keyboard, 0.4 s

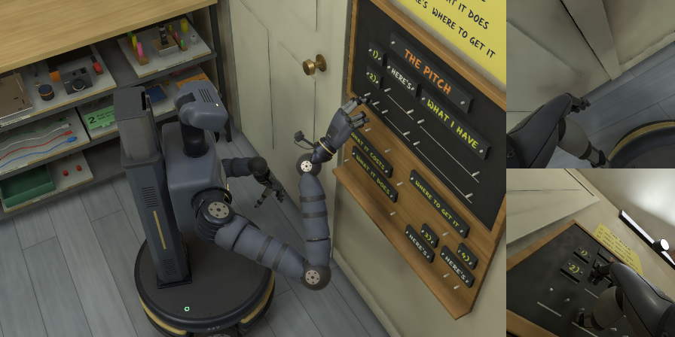R 248 1174 1284, 89 -2 45, -2 -100 0, 62, tips 15 8 124, 24 85 126, 7 85 125, -10 40 66, -21 39 60. L -46 1874 1540, -29 94 -19, -79 -35 -51, 96, tips 15 12 123, 21 -106 124, 4 -106 125, -13 -107 122, -28 -104 102. Base. Camera 2207, -4 73 68, 100 6 0

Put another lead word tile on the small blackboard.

R> d24 f75 s47
